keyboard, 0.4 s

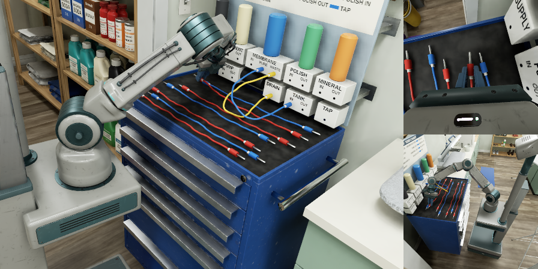R 42 546 1350, -29 86 42, 82 0 57, 14. Base. Camera 588, 4 51 86, 100 -8 0

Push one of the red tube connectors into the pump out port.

> d6 r15 s6 e16 x14
